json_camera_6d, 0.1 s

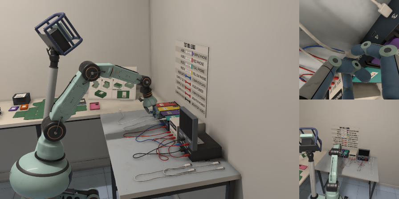R 30 112 1783, 27 89 36, 93 -33 13, 22, tips 0 28 100, 14 4 134, -15 4 135. Base. Camera 710, -2 -95 -30
{"arm": {"position": [0.030, 0.112, 1.783], "rotation": [-0.238, -0.300, 0.924, 0.934, -0.332, 0.133], "gripper": 0.022, "thumb": [0.000, 0.028, 0.100], "index": [0.014, 0.004, 0.134], "middle": [-0.015, 0.004, 0.135]}, "base": [0.000, 0.000, 0.000]}

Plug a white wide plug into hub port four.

{"arm": {"position": [0.028, 0.113, 1.779], "rotation": [-0.254, -0.284, 0.925, 0.933, -0.324, 0.157], "gripper": 0.008, "thumb": [0.000, 0.028, 0.100], "index": [0.004, 0.003, 0.129], "middle": [-0.005, 0.003, 0.130]}, "base": [0.000, 0.000, 0.000]}
